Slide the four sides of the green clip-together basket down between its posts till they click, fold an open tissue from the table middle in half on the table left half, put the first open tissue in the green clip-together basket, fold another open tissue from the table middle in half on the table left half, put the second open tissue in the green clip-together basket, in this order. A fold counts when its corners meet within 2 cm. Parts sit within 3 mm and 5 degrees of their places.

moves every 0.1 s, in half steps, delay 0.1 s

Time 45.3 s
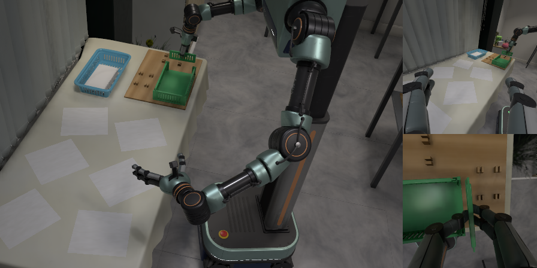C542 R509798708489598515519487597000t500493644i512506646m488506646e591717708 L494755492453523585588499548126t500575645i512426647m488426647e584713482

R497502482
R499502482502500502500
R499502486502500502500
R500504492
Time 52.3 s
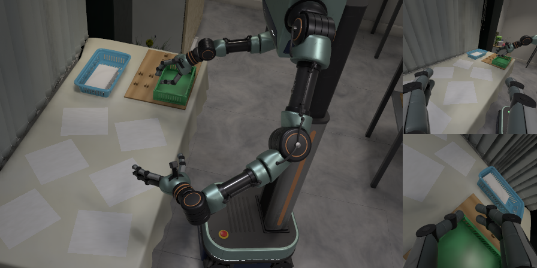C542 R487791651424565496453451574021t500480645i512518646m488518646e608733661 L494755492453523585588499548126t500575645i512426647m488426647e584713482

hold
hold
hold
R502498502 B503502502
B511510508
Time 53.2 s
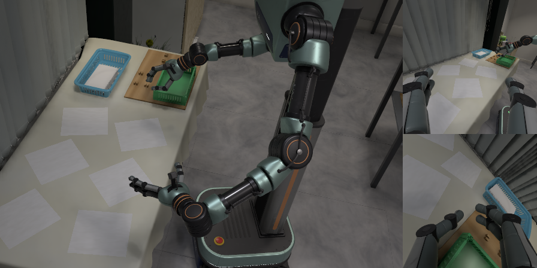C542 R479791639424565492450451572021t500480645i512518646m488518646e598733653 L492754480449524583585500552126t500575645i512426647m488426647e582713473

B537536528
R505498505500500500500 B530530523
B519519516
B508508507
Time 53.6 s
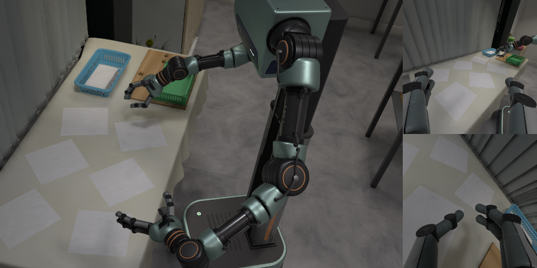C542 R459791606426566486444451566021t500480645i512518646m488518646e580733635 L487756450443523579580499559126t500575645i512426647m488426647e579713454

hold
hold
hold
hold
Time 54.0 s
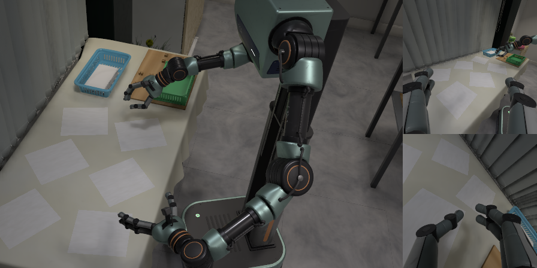C542 R460791606426565485444451566021t500480645i512518646m488518646e577732633 L488754450442523578580499560126t500575645i512426647m488426647e579713452

hold
hold
hold
hold
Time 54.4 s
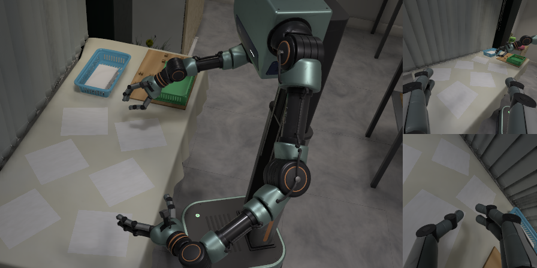C542 R459791605426566486444451566021t500480645i512518646m488518646e577733632 L487755449442523578580499560126t500575645i512426647m488426647e578713452

hold
hold
R500502498502498498500
R499504496503494495500
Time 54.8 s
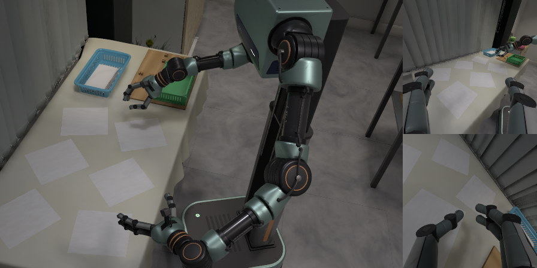C542 R459791606426566485443451566021t500480645i512518646m488518646e577733633 L488755449442523578580499560126t500575645i512426647m488426647e578713452

R499506494506488491500
R497510494512482488500
R494514491515476483500
R496516489516474479500
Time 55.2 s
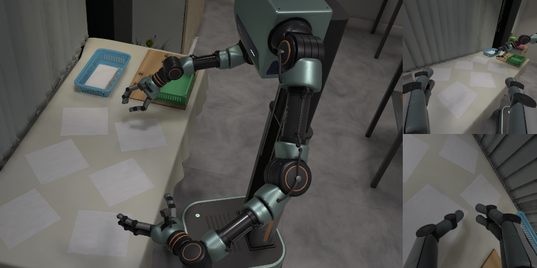C542 R459794604433572483434451557021t500480645i512518646m488518646e574734632 L488755449442523578580499560126t500575645i512426647m488426647e578713452

R493516487516472479500
R495518487516472479500
R495518487516472479500
R495518485516472479500
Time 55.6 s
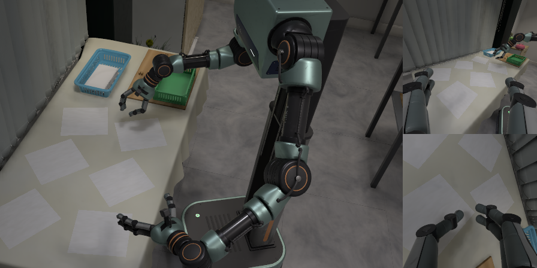C542 R457798601449584481417457536021t500480645i512518646m488518646e565735631 L488755449442523578580499560126t500575645i512426647m488426647e578713452

R493516485516472479500
R493516487516474479500
R495518487516474479500
R495518485517474481500
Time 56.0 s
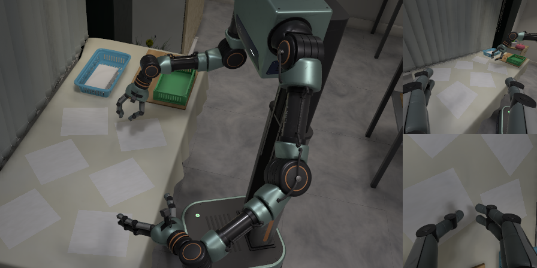C542 R456802598464592482407467516021t500480645i512518646m488518646e554736626 L488755449442523578580499560126t500575645i512426647m488426647e578713452

R495518485517472481500
R495518485516472479500
R495518485516472479500
R495516485516474479500
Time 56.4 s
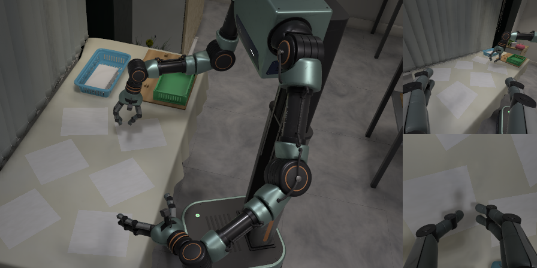C542 R455807594484598489402483490021t500480645i512518646m488518646e543736620 L488755449442523578580499560126t500575645i512426647m488426647e579713452

R495514487515476481500
R496512489513480485500
R499510492510486490500
R499504496505490493500
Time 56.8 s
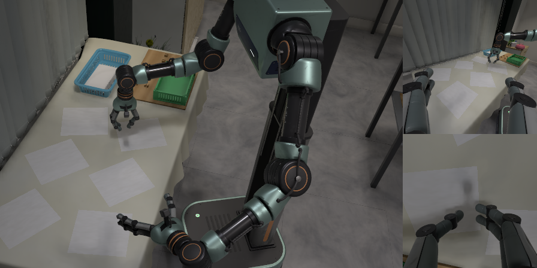C542 R455810591498600498404497473021t500480645i512518646m488518646e532733613 L488755449442523578580499560126t500575645i512426647m488426647e579713452

hold
hold
R503500504
R502500502
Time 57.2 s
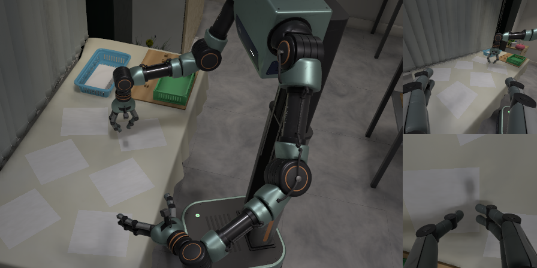C542 R454810591500600500405500470021t500480645i512518646m488518646e529731612 L488755449442523578580499560126t500575645i512426647m488426647e579713452

R502502502
R500514502
R500528502
R500538502
R500538502500500500500
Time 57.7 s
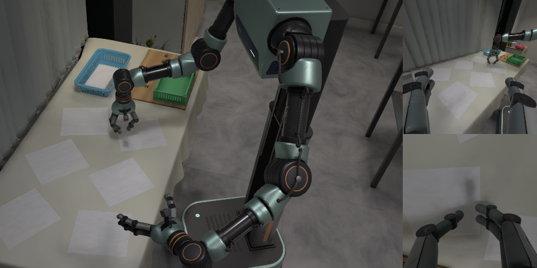C542 R455814591500600500405500470021t500480645i512518646m488518646e528731612 L488755449442523578580499560126t500575645i512426647m488426647e579713452

R500530502
R500518502
hold
hold
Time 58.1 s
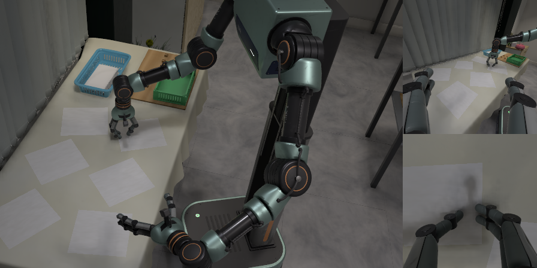C542 R454820591500600500405500470021t500480645i512517646m488518646e524730611 L488755449442523578580499560126t500575645i512426647m488426647e579713452

Rt500501501i500502501
R502506502t500502500i500499500m500499500
Rt500506498i500496499m500496499
R502504502t500507498i500495499m500495499
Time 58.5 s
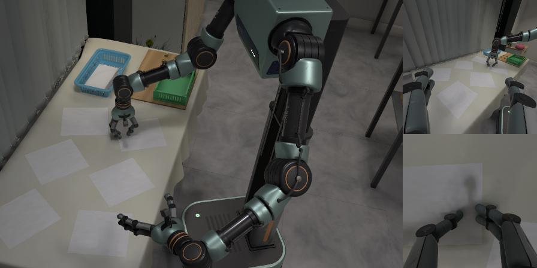C542 R454820591500600500405500470021t500480645i512517646m488517646e524729611 L488755449442523578580499560126t500575645i512426647m488426647e578713452

R502502502t500505498i500497499m500497499
Rt500501500i500498500
R507500503m500499500
Rt500499501m500500501
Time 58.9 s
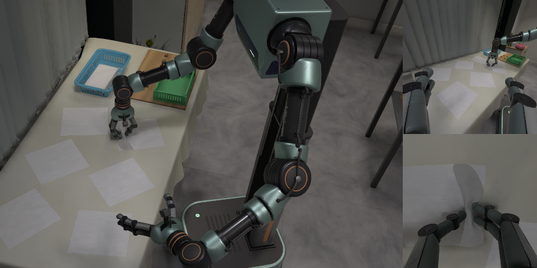C542 R454820590500600500405500470012t500485643i512514645m488514645e524730611 L487755449442523578580499560126t500575645i512426647m488426647e579713452

Rt500499501
hold
hold
Rm500499500
Rt500501500
hold
Ri500499500
Rm500499500
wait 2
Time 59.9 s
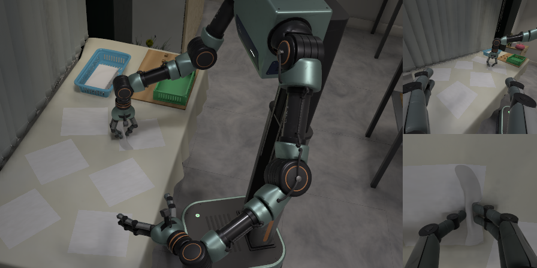C542 R454820591500600500405500470010t500486644i512512646m488513646e524730611 L488755449442523578580499560126t500575645i512426647m488426647e579713452

Rt500501500i500499500m500498500
Rt500502500
Ri500498500m500497500
hold
Rt500502500i500498500
Rm500498500
Ri500498500m500498500
Rt500502500m500497500
Rt500504499i500497499m500496499
Rt500505498i500496499m500496499
Rt500505498m500496499
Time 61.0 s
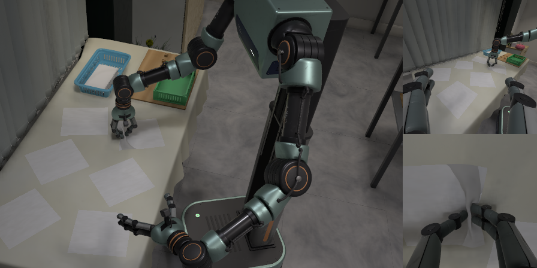C542 R454820591500600500405500470004t500489644i512509645m488509646e524730611 L488755449442523578580499560126t500575645i512426647m488426647e579713452

hold
Ri500498500
Rt500502500m500498500
hold
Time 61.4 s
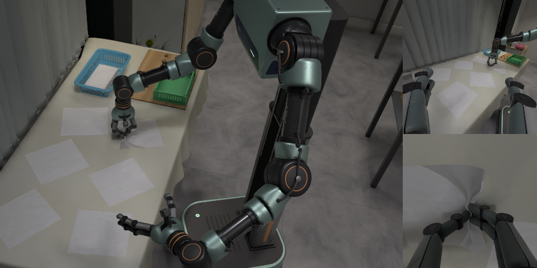C542 R454820590500600500405500470000t500493643i512506645m488506645e524730611 L488755449442523578580499560126t500575645i512426647m488426647e579713452

hold
Rt500502499i500497499m500498499
Rt500503499m500497499
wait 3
R503494504
R507488503
